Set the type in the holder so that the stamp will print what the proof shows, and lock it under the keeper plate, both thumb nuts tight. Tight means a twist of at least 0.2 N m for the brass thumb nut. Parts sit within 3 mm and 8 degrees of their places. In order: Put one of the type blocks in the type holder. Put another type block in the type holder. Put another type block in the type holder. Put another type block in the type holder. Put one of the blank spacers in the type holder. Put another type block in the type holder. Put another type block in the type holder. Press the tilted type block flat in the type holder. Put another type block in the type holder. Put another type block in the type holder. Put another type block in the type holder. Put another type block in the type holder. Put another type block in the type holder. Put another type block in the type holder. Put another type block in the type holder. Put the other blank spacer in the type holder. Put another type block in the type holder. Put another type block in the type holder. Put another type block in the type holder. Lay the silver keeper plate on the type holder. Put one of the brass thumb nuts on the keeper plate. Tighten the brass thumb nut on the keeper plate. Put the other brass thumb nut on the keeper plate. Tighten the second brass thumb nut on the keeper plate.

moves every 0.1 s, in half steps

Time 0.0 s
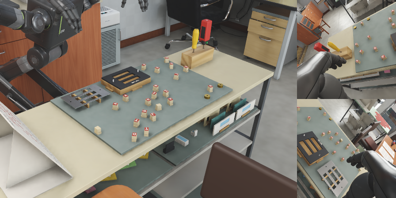C532 R425623585500600500591500459096t515488623i521606624m504606625r487607622l472604602e332608592 L489629678500600500409500541096t515512623i521394624m504394625r487393622l472396602e481604763

R498498503 L498498503
B504498496
B513494486
B525489473
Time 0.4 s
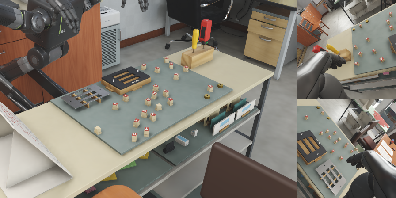C532 R423622581500600500590500457096t515488623i521606624m504606625r487607622l472604602e332608591 L490628673500600500410500543096t515512623i521394624m504394625r487393622l472396602e484604759

R506502494 B537483461
B546479452
B551476446
R498498499 B553474442
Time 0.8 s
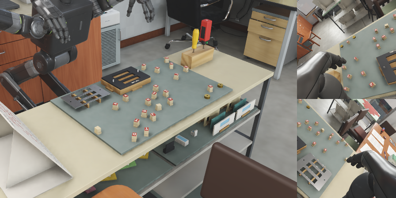C532 R418623556500600500582500443096t515488623i521606624m504606625r487607622l472604602e328608581 L497629637500600500418500557096t515512623i521394624m504394625r487393622l472396602e502604727

L496494502 B553474442
B549476446
B543479453
B535484463
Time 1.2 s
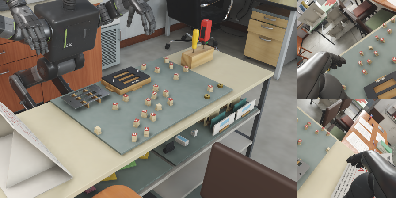C532 R406623531500600501573500431096t515488623i521606624m504606625r487607622l472604602e321608571 L497629599500600501427499569096t515512623i521394624m504394625r487393622l472396602e517604686

B523490476
B511495489
hold
hold
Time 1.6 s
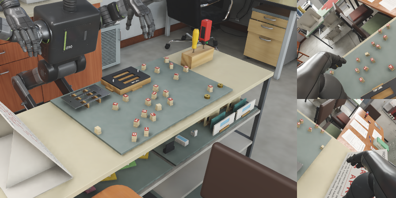C532 R403622528500600500571500429096t515488623i521606624m504606625r487607622l472604602e319608568 L496628593500600500430500571096t515512623i521394624m504394625r487393622l472396602e520604675

hold
hold
hold
hold
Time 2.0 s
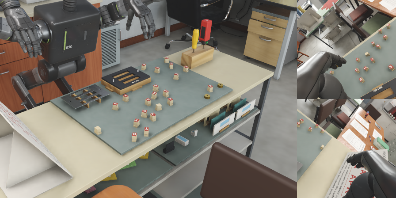C532 R404623527500600501571500429096t515488623i521606624m504606625r487607622l472604602e319608568 L497629592500600500429500571096t515512623i521394624m504394625r487393622l472396602e520604674

hold
R500496504 L500498504
Li499500500m500504500
Li498500500m500524497r500516501l500505502
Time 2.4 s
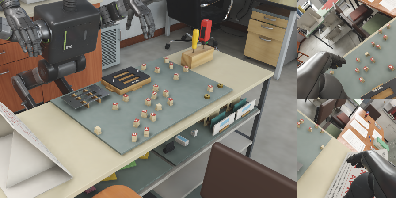C532 R404623527500600500571500429096t515488623i521606624m504606625r487607622l472604602e319608568 L497629592500600500429500571096t515512623i521394624m504397625r487394622l472396602e520604674

Li496500500m501550480r500544493l502529507
Li495500500m502554456r502562465l506558491
Lm502534457r503547448l507558463
Lm501512474r502519457l505532455
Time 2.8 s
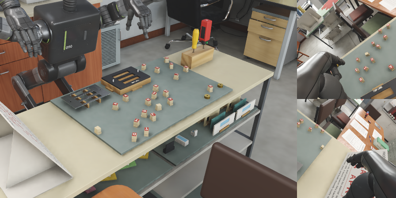C532 R404623527500600500571500429096t515488623i521606624m504606625r487607622l472604602e319608568 L497629592500600500429500571072t515512623i515396624m506455581r490460579l479461582e520604674

Lr501503481l501507470
Lm500501495l500500490
Lr500500498l501500498
R499498502 Lr500499497l501500498
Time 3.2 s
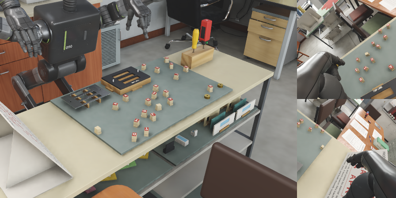C532 R404623527500600500571500429096t515488623i521606624m504606625r487607622l472604602e319608568 L497629592500600500429500571071t515512623i515396624m506456575r490460569l479462563e520604674

R495500501501502498500
R490504497502504497500 Lr500500498l500500498
R484508492502506497500e490516501 Ll500500498
R478512489503508495500e485520502
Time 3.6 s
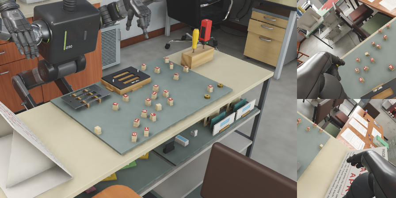C532 R401625526502600502568500427096t515488623i521606624m504606625r487607622l472604602e318610567 L497629592500600500429500571071t515512623i515396624m506456575r490459567l479461561e520604674

R475518487507512493500e481528500
R472524485508512491500e480536497
R473530483508512491500e482544496
R476536481511512490500e483548494 L501498503
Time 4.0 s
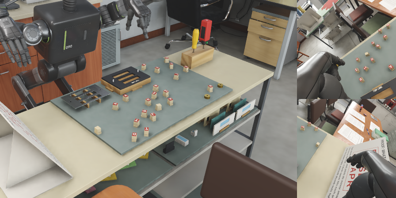C532 R396630522509599507562500421096t515488623i521606624m504606625r487607622l472604602e314618567 L497629592500600500430500571071t515512623i515396624m506456575r490459566l479461560e520604674

R481542481512512488500e486556489
R487548483512512488500e489558487
R498552487513510489500e495562481
R511552490513506489500e502562478
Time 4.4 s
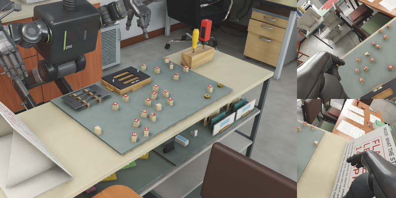C532 R395640519518597516556503417096t515488623i521606624m504606625r487607622l472604602e312630564 L497629592500600500430500571071t515512623i515396624m506456575r490459566l479461560e520604674

R523554493512504491500e510564471
R537552497512502491500e521556466
R552548503513498494500e529552459
R563544508509494496500e539548456
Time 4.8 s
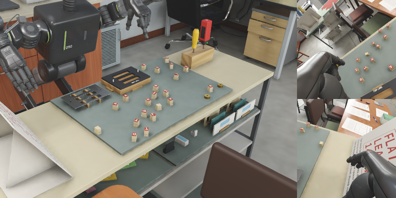C532 R404651518523594525556507418096t515488623i521606624m504606625r487607622l472604602e316641558 L497629592500600500430500571071t515512623i515396624m506456575r490459566l479461560e520604674

R572538513505492499500e547540454 Le498500499
R577530519504492500500e551530454
R585520526502490501500e559516454
R587516530498488503500e562504456
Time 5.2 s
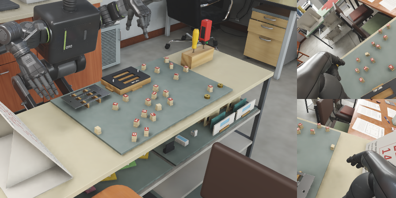C532 R420657522521594528561510422096t515488623i521606624m504606625r487607622l472604602e326648549 L497629592500600500429500571071t515512623i515396624m506456575r490459566l479461560e520604674

R582508531494488506500e559494461
R578502533490488508500e560486464
R572498535488490509500e559476468
R565494535485490509500e556470473
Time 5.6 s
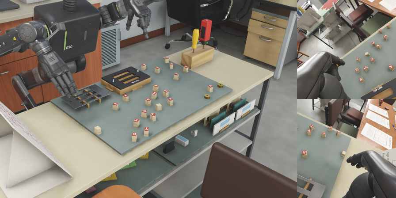C532 R435658529514596523567508426096t515488623i521606624m504606625r487607622l472604602e339645542 L497629592500600500429500571071t515512623i515396624m506456575r490459566l479461560e520604674

R557492533485492509500e555460479
R549490527484494511500e550460484
R541490525483496508500e541458490
R534490521483496508500e535460493
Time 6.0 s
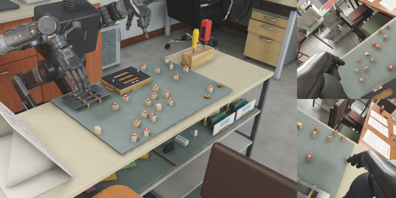C532 R444657533506599512569505428096t515488623i521606624m504606625r487607622l472604602e349637538 L497629592500600500429500571071t515512623i515396624m506456575r490459566l479461560e520604674

R527490517484496507500e533462496
R522490514486498508500e530468497
R516490512487498506500e524470498
R513490510488500504500e518476501
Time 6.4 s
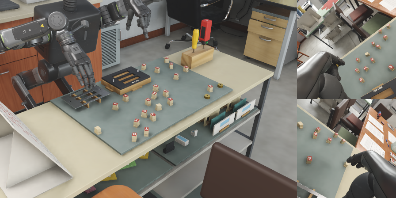C532 R448655535501600503571501429096t515488623i521606624m504606625r487607622l472604602e354630538 L497629592500600500430500571071t515512623i515396624m506456575r490459566l479461560e519604674

R507494507e511484502
R504496505496500502500
hold
R501496503
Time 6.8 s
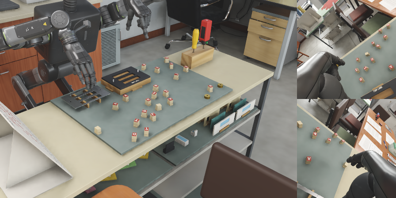C532 R449655536500600500570500429096t515488623i521606624m504606625r487607622l472604602e356627538 L497629592500600500429500571071t515512623i515396624m506456575r490459566l479461560e520604674

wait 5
R500496504
hold
hold
hold
hold
Ri499500500m500493500r500499500
Ri497500500m500467494r500480501l501492504
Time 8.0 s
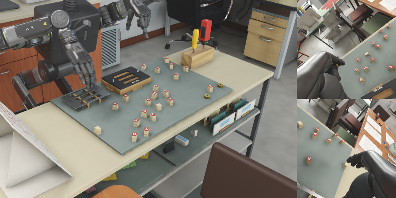C532 R449655536500600500570500429096t515488623i521606624m504601625r487605622l472604602e356627538 L497629592500600500429500571071t515512623i515396624m506456575r490459566l479461560e520604674

Ri495500500m501445473r501448487l503463506
Ri495500500m502449457r502438457l507439486
Rm502473461r502459447l506447460
Rm501492478r502486461l505474456
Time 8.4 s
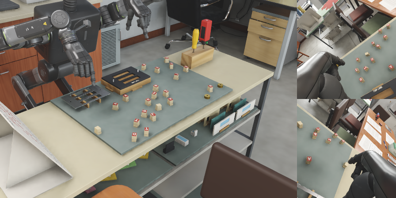C532 R449655536500600500570500429072t515488623i515605624m506544582r489540575l479539579e356627538 L497629592500600500429500571071t515512623i515396624m506456575r490459566l479461560e520604674

Rm500497492r501499488l501496474
Rm500499495r500500498l500500492
Rr500500498l500500498
Rr500500498l500500498
Rr500500498
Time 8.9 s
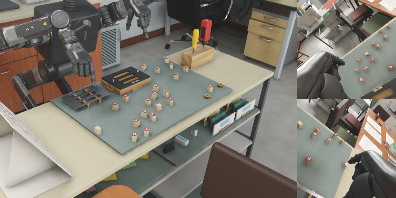C532 R449655536500600500570500429071t515488623i515605624m506543575r490540568l479539562e356627538 L497629592500600500429500571071t515512623i515396624m506456575r490459566l479461560e520604674

Rr500500498l500500498
Rl500500498
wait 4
R513502501t500505502i500490502 L509508512501486498500t500495501i500505501
R529508499500502500500t500510502i500484502 L519522526501468498500t500490501i500510501
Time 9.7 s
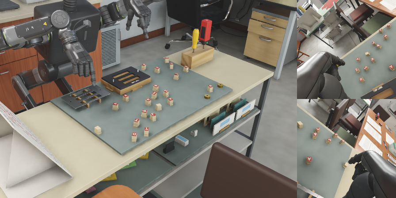C532 R449655536500600500570500429069t515489623i515603624m506543575r490540566l479539560e357627538 L497629593500600501427500569069t515511623i515398625m506456575r490459566l479461560e520604674

R548518494500506500500t500511501i500484501 L532536540504450498500t500488501i500512500e493480519
R561522493498508499500t500512500i500489500 L541546548504438498500t500487500e484466526
R567526494498508499500t500510500i500489500 L545550553505430496500t500488500i500508499e479462522
R568526492500508500500t500511500i500488500 L546554556507426497500t500487500i500511500e478468513
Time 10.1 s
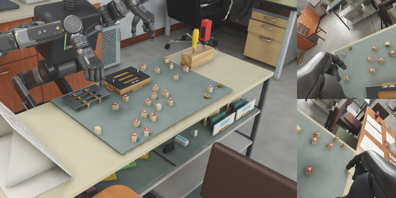C532 R461660534500600500567500426045t515504625i515584626m506543575r490540566l479539560e367627537 L505639602501600503406500534046t515495624i515411625m506456575r490459566l479461560e517599679

R571526492500508500500t500511500i500489500 L546554556507424500500t500487500i500513500e484478504
R569526491498508499500t500510500i500488500 L548552555507426500500t500488500i500512500e484480500
R568526492498508499500t500510500i500494500 L548552555507426500500t500490500i500512500e493492496
R568526492498508499500t500509500i500494500 L546552556507426500500t500492500i500504500e496496495
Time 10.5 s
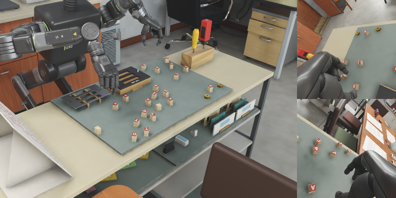C532 R475666532499600500563501422026t515516625i515571626m506543575r490540566l479539560e382627537 L514650613498600508402500482024t515481624i515427625m506456574r490459566l479461560e514595680

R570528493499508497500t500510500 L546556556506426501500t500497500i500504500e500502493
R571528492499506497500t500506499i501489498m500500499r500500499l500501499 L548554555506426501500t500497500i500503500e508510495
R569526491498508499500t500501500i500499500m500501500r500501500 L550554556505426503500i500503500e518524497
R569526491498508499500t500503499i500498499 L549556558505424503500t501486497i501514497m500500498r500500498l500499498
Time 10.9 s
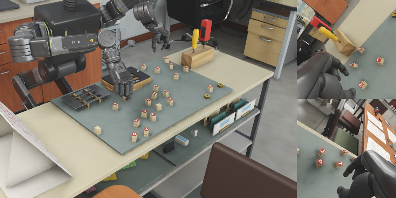C532 R489672530500600500559500419014t515525624i516563625m506543574r490540565l478539559e396629539 L523661624492599509424500436017t515476624i516431625m506456574r490459566l479461560e516597680

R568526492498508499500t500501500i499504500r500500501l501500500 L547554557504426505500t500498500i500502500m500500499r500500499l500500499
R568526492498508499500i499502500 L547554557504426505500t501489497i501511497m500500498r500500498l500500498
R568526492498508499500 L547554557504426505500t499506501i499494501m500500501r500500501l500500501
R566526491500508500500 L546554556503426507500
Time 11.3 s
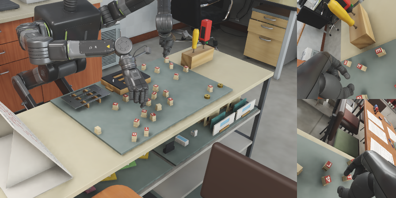C532 R504678529500600500554500416015t515526624i515567625m506544575r490540566l479539559e410632544 L533673635484599506466500406004t516467623i516440624m506456573r490460565l479461559e522605683

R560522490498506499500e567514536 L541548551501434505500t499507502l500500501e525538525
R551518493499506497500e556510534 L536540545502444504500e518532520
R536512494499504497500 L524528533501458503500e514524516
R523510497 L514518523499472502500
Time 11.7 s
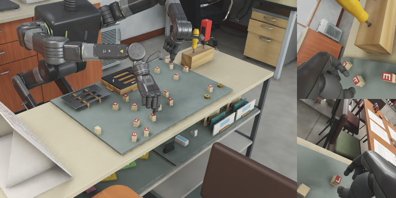C532 R515682527500600500551500414015t515526624i515567625m506544575r490540566l479539559e422635551 L540682644479598499506501400015t515474625i515433625m506456574r490459566l479461560e527612689

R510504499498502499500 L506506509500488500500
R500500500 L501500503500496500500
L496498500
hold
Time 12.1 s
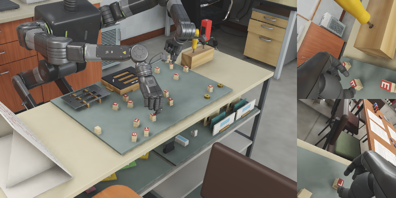C532 R516683527500600500550499413015t515526624i515567625m506544575r490540566l479539559e423635552 L541683645479598498512500401015t515474625i515433625m506456574r490459566l479461560e527613690

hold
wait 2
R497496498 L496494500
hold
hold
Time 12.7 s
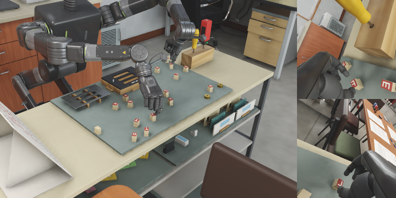C532 R516683527500600499550499413015t515526624i515567625m506544575r490540566l479539559e423635552 L541683645479598498512500401015t515474625i515433625m506456574r490459566l479461560e527613690

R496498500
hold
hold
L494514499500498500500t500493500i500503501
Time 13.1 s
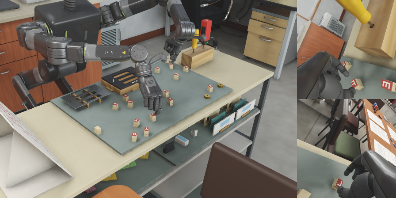C532 R516683526500600499550499413015t515526624i515567625m506544575r490540566l479539559e423635552 L541683645479598498512500401014t515474625i515433625m506456574r490459566l479461560e527613690

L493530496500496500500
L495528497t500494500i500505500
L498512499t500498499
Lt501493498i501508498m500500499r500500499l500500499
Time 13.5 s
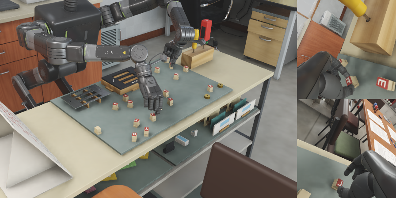C532 R516683526500600499550499413015t515526624i515567625m506544575r490540566l479539559e423635552 L541688645479598497514500401007t515468624i515437626m506456574r490459566l479461560e528615689

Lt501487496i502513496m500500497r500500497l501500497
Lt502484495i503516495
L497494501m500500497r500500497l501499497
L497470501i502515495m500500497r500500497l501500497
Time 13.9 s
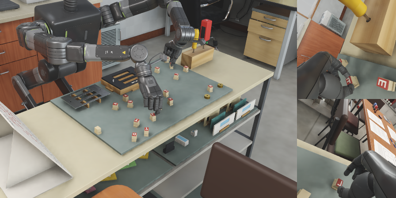C532 R516683526500600499550499413015t515526624i515567625m506544575r490540566l479539559e423635552 L541687645479598497514500401004t515467624i517438625m506456570r490460562l479460556e528615689

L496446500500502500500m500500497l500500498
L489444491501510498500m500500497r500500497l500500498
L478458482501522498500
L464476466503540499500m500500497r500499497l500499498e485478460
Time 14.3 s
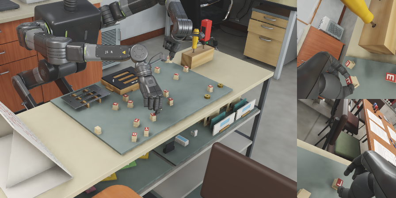C532 R516683526500600499550499413015t515526624i515567625m506544575r490540566l479539559e423635552 L538678643479598500503501400004t515467624i516438625m506456567r490460559l479460554e526611688

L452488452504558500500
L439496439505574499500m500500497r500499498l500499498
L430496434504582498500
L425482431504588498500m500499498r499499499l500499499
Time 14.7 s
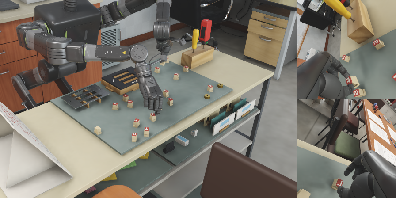C532 R516683526500600500550499413015t515526624i515567625m506544575r490540566l479539559e423635552 L526677630484598513453504412005t515467624i515438625m506456564r490459557l478459552e522607677

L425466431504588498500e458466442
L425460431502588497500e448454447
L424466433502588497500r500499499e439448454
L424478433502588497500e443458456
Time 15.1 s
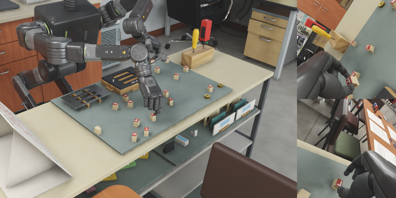C532 R516683526500600499550499413015t515526624i515567625m506544575r490540566l479539559e423635552 L512670616497598522410507456005t515467624i515438625m506455563r490458556l478459551e512598666

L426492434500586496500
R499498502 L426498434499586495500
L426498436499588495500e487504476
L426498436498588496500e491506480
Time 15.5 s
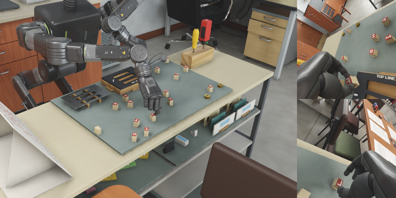C532 R516683526500600500550499413015t515526624i515567625m506544575r490540566l479539559e423635552 L498670602514597519402511516005t515467624i515438625m506455563r490457556l478459551e505594660

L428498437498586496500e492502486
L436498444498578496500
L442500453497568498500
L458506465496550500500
